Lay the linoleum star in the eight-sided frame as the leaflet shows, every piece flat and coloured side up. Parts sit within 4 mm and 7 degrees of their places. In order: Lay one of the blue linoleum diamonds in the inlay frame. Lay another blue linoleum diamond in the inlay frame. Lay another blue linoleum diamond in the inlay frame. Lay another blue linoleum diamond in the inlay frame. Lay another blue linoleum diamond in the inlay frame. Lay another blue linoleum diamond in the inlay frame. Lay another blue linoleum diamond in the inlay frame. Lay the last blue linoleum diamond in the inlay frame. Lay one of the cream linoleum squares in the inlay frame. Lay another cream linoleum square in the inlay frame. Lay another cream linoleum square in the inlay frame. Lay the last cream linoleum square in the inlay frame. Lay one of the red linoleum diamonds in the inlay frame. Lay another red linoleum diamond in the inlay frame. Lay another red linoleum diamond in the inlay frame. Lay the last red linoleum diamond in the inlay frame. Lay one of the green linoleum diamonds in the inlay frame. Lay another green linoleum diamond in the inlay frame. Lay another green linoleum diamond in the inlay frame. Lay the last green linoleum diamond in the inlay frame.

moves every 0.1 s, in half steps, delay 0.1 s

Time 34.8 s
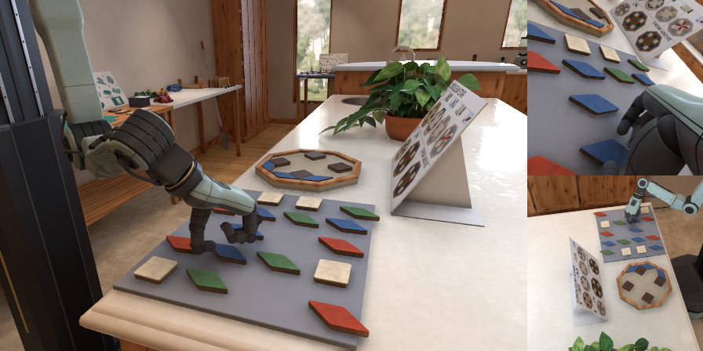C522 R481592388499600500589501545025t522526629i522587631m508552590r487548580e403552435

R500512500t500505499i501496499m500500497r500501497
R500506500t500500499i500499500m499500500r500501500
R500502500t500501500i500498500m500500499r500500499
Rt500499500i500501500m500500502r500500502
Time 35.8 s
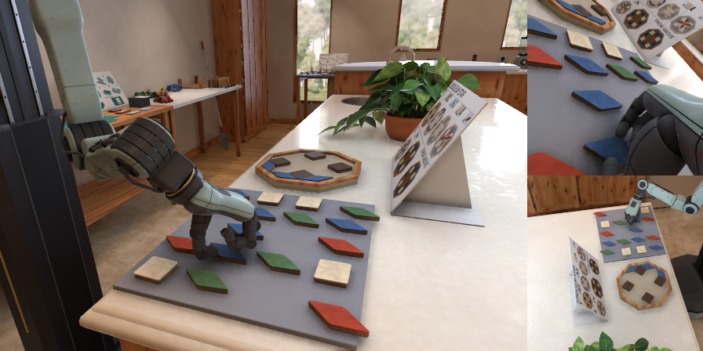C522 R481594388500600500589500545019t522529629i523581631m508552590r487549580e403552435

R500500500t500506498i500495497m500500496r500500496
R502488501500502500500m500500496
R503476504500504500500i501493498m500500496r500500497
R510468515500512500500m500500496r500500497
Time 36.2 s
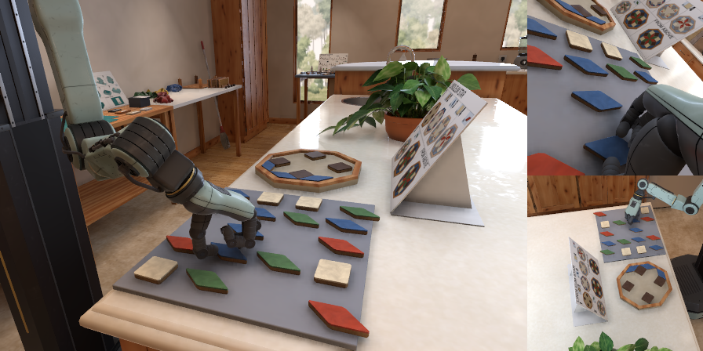C522 R481593388500600500590500545018t522530629i523582630m508552586r487549576e403552435

R521466528500522500500m500500496r500500497
R536472547500530500500m500500496r500500497
R550478563500534500500m500500496r500501497
R559484575500536500500
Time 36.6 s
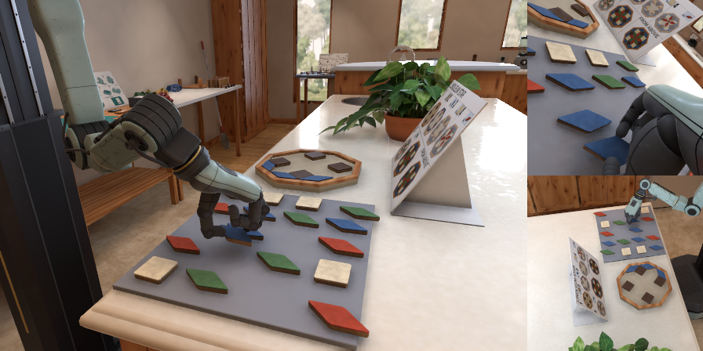C522 R486586394499600500595501530018t522530629i523582631m508552581r487549573e402553439

R563492582501536498500t500506498m500501497r500501497
R565498585499536497500
R567500586499536497500
R568500585501536498500m500501499r500501498
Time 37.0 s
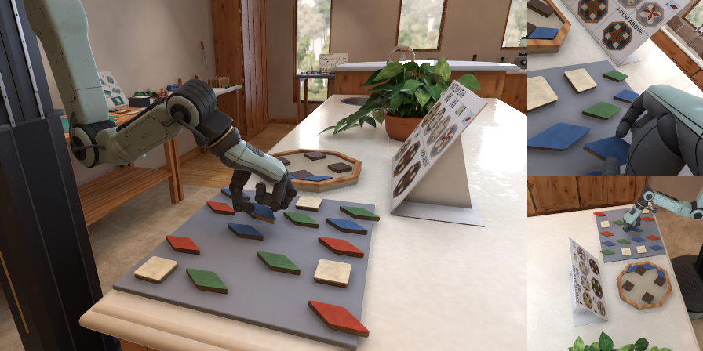C522 R499584412499600500600501503019t522530629i523582631m508553577r487550569e400555447

R566500584501536498500
R568500585499536497500
R567500586501536498500
R565500585500536500500
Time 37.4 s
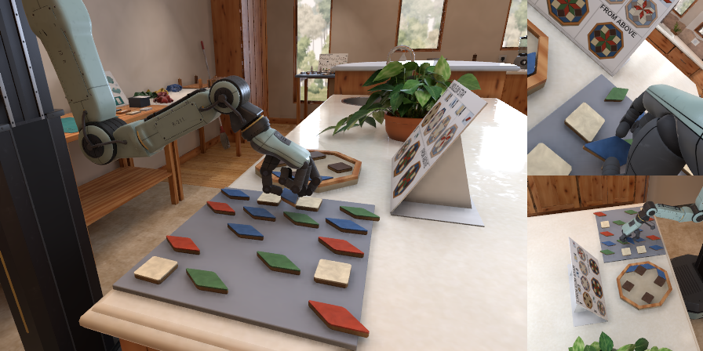C522 R514584430500600500597500475019t522530629i523582631m508554576r487551567e405554452

R568500585500538500500
R568500585501538498500
R565500585501536498500
R565498585501536498500
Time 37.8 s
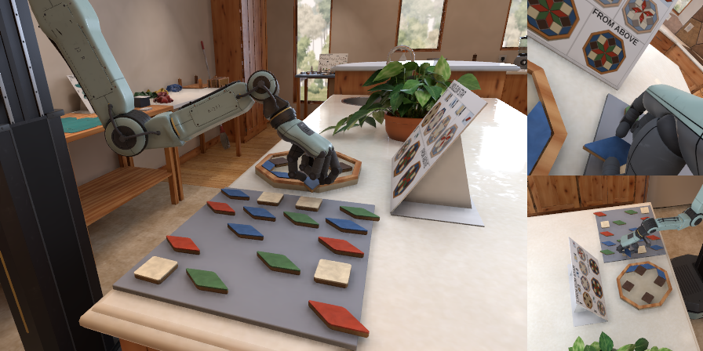C522 R531584452499600500584500445019t522530629i523582631m508554576r487551567e423549460

R566498584500536500500
R561500576500532500500
R554502568501528498500
R547504560501528498500
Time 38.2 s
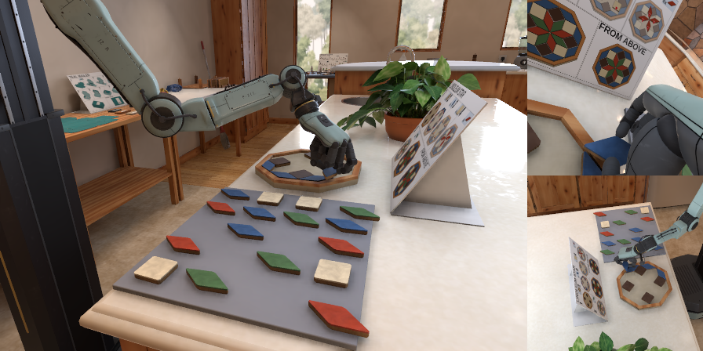C522 R545584470499600500567500425019t522530629i523582631m508554576r487551567e441539470

R540504551500526500500
R535504544500526500500
R528506533501524498500
R518508526501518498500
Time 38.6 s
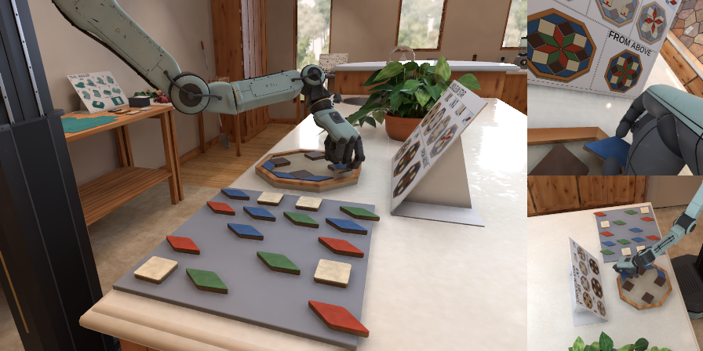C522 R553585480500600500552500414019t522530629i523582631m508554576r487551567e452529477

R508506514500510500500
R503500504500504500500
hold
hold
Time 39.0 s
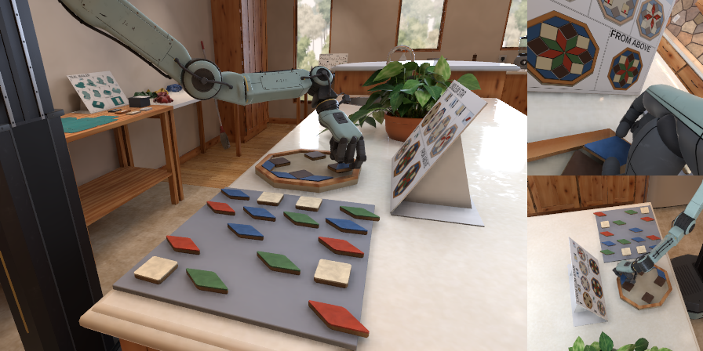C522 R556586483500600500543500410019t522530629i523582631m508554576r487551567e457522481

R501506498
R501512498502502501500
R501514498
R500514500
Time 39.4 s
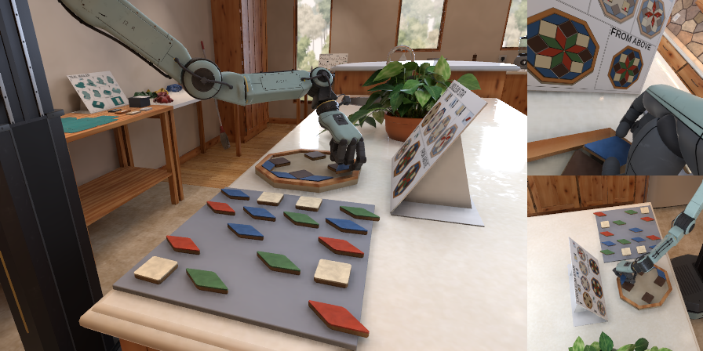C522 R556588483500600500543500410019t522530629i523582631m508554576r487551567e458522481

R500512500
R502508501t501505498i501495498r500501500
Rt500502499i500498499r500501500
Rt500499500i500501500r500499500
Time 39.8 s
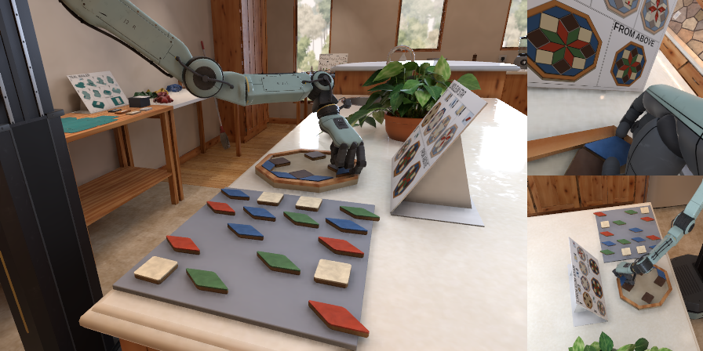C522 R556590483499600501543501410019t522530629i523582631m508554576r487551567e459521481

Rr500499500
R500500500t500498500i500501500
Ri500503500m500499504r500499504
R500498500m500498508r500499506
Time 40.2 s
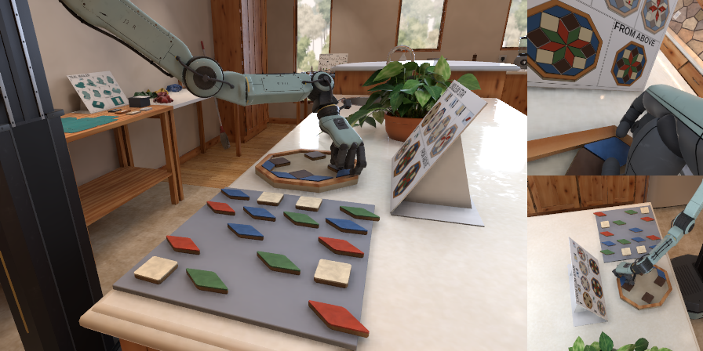C522 R556590483500600501543501410021t522528629i523583631m508554576r487551567e459521481

R500492500m500498509r500500508
R497484496500502500500t500499500i500501500m500499508r500499507
R489478487500506500500t500498500i500502500m500500506r500499506
R478478474500510500500
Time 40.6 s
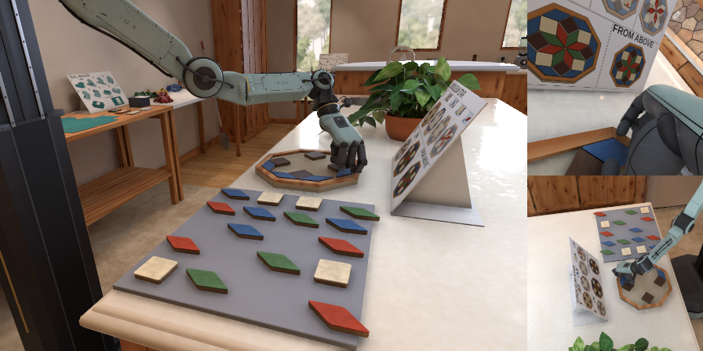C522 R556588483500600501541501409022t522527629i523585631m508552586r487549577e457523480

R463482459500514500500
R451486444500516500500i499501500r500500501
R440490431500518500500
R433494427499518502500
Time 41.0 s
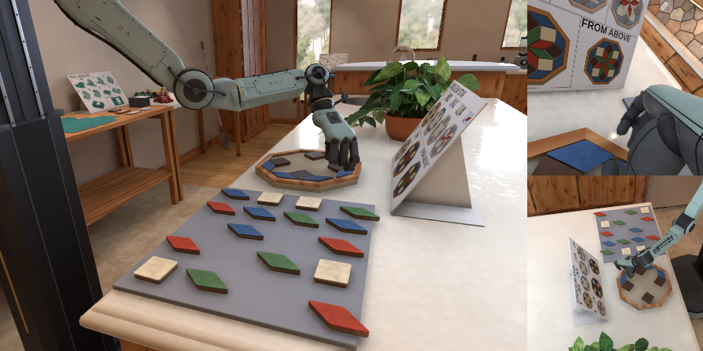C522 R548584474500600501533501406025t522526629i523587631m508552589r487549579e452529476

R432500424499516502500
R433502423499516502500
R433502423499518502500
R432500424499518502500
